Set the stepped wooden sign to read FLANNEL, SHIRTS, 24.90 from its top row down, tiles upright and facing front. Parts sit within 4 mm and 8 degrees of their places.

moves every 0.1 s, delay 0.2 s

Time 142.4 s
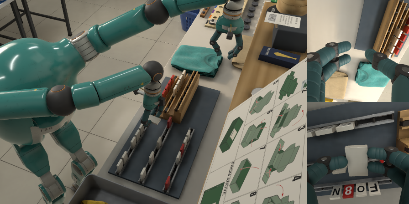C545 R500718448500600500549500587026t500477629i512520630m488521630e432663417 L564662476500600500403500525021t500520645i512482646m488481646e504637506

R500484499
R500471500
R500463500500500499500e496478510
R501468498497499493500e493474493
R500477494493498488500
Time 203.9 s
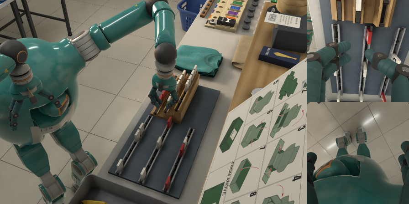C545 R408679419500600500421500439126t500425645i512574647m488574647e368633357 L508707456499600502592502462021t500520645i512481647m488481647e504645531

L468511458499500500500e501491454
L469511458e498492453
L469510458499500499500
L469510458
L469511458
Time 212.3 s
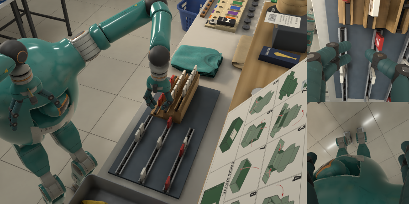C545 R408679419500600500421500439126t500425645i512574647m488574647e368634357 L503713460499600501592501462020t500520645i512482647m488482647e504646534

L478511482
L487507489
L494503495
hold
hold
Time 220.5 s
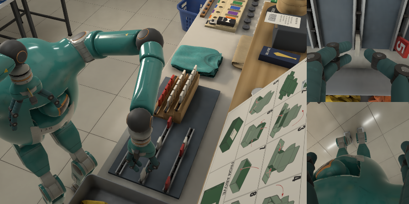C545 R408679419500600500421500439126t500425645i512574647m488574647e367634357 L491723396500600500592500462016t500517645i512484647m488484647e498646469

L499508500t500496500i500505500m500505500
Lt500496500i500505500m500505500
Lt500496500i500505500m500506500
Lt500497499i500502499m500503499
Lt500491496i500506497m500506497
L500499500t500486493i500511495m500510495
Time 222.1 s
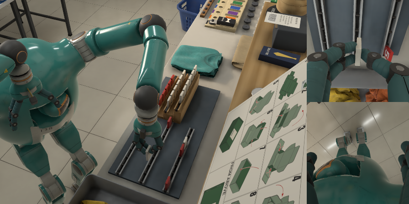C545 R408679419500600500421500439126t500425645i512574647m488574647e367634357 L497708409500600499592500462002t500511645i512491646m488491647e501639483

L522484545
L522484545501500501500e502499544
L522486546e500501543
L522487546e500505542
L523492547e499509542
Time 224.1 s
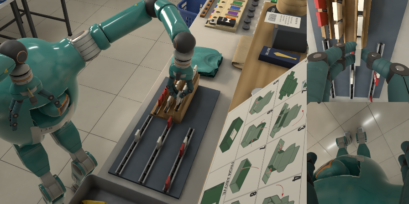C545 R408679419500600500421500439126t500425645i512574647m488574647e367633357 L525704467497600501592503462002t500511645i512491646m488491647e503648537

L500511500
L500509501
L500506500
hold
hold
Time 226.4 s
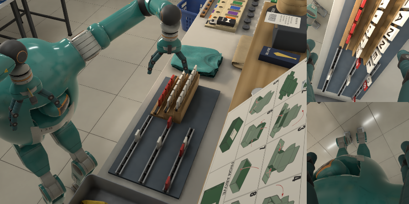C545 R408679419500600500421500439126t500425645i512574647m488574647e367634357 L514690493499600499600501501126t500573646i512426646m488426647e494657557

L480497549500485500500e460509533
L482496544500485500500e458503529
L487497532501485500500e465496520
L492498520501486500500e474492512
L496499509500492500500
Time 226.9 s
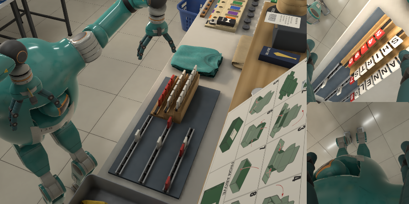C545 R408679419500600500421500439126t500425645i512574647m488574647e367634357 L503688518500600499596500529126t500575646i512426646m488426647e474664576

L499500503500497501500
hold
hold
hold
hold
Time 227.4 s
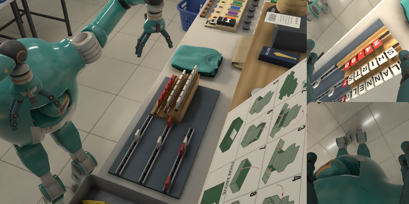C545 R408679419500600500421500439126t500425645i512574647m488574647e367634357 L501688522500600500592500539126t500575646i512426646m488426647e467662579

hold
hold
hold
hold
hold
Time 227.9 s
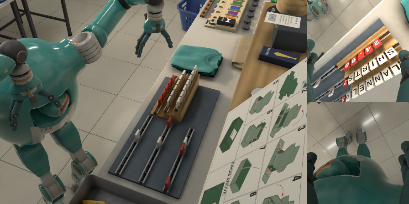C545 R408679419500600500421500439126t500425645i512574647m488574647e368634357 L501688522500600500592500539126t500575646i512426646m488426647e467662579

hold
hold
hold
hold
hold
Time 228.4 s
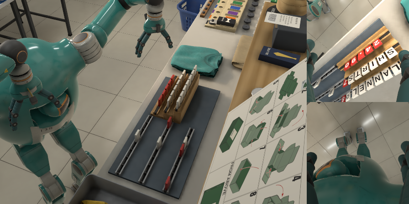C545 R408679419500600500421500439126t500425645i512574647m488574647e368634357 L501688522500600500592500539126t500575646i512426646m488426647e467662579

done
